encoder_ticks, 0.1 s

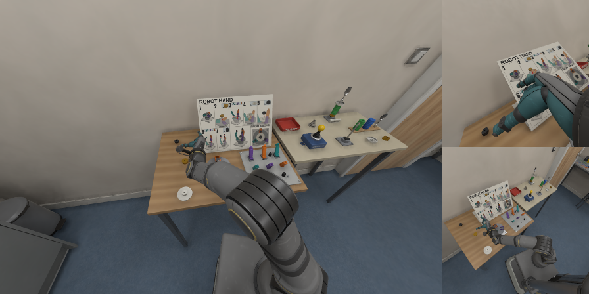R joints -66 25 -17 110 55 -42 37, 495 384 174, 57 73 -37, 82 -55 18, 61, tips 13 -11 103, 13 89 104, 5 37 62. Torso joints 470. Base. Head 9 46. Camera 19 172 635, 69 11 -72, 15 -99 0
1299,2335,1856,3305,2669,1576,2473,61,13,-11,103,13,89,104,5,37,62,470,0,0,2048,2149,2568

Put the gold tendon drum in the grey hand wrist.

1426,2363,1934,3328,2483,1758,2527,61,13,-10,103,14,89,104,5,37,62,470,0,0,2048,2149,2568
